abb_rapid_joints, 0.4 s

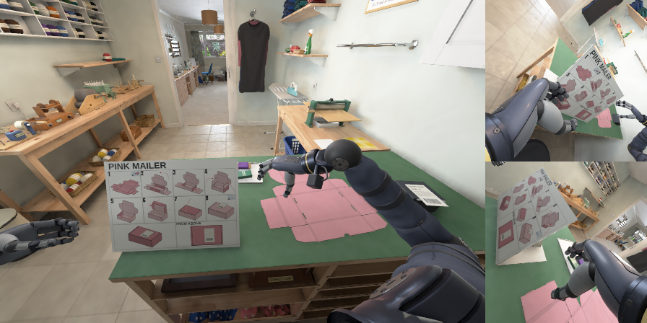R joints 5 62 17 134 74 -75 9, 438 -291 194, 21 11 -97, 86 45 24, 83, tips 15 -2 125, 21 96 126, 4 96 125, -12 97 122, -28 97 106. L joints 24 44 3 90 107 -84 46, 514 267 192, -28 -95 -13, -89 21 40, 50, tips 15 -15 125, 21 -80 125, 4 -81 125, -12 -81 122, -27 -82 109. Torso joints 679. Base. Head -25 35. Camera 130 -37 557, 74 -35 -57, -42 -91 0
T_ROB_R: MoveAbsJ [5.4,61.9,17.0,134.0,74.3,-74.7,9.4], vmax, fine, tool0;
T_ROB_R: g_MoveTo 83.1;
T_ROB_R: Set_thumb [15.2,-2.3,124.6];
T_ROB_R: Set_index [21.0,95.6,125.7];
T_ROB_R: Set_middle [4.1,96.0,125.2];
T_ROB_R: Set_ring [-12.2,96.6,121.6];
T_ROB_R: Set_little [-27.7,96.9,106.2];
T_ROB_L: MoveAbsJ [24.3,43.9,2.6,90.2,107.3,-84.1,45.7], vmax, fine, tool0;
T_ROB_L: g_MoveTo 50.1;
T_ROB_L: Set_thumb [15.3,-15.4,124.5];
T_ROB_L: Set_index [21.1,-79.9,125.4];
T_ROB_L: Set_middle [3.9,-81.1,125.4];
T_ROB_L: Set_ring [-12.1,-81.0,121.6];
T_ROB_L: Set_little [-27.3,-82.4,108.9];
Set_torso [678.7];
Set_base [0.0,0.0,0.0];
Set_head [-25.1,35.0];

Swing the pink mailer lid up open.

T_ROB_R: MoveAbsJ [3.9,61.5,19.4,132.7,75.5,-75.1,7.0], vmax, fine, tool0;
T_ROB_R: g_MoveTo 75.4;
T_ROB_R: Set_thumb [15.4,1.4,124.7];
T_ROB_R: Set_index [21.0,92.9,125.7];
T_ROB_R: Set_middle [4.1,92.3,125.1];
T_ROB_R: Set_ring [-12.2,93.6,121.6];
T_ROB_R: Set_little [-27.7,94.7,107.5];
T_ROB_L: MoveAbsJ [27.2,40.6,0.6,81.9,108.4,-84.0,46.2], vmax, fine, tool0;
T_ROB_L: g_MoveTo 44.7;
T_ROB_L: Set_thumb [14.3,-16.9,124.4];
T_ROB_L: Set_index [21.1,-76.5,125.4];
T_ROB_L: Set_middle [3.9,-76.9,125.4];
T_ROB_L: Set_ring [-12.1,-76.9,121.6];
T_ROB_L: Set_little [-27.3,-79.5,108.9];
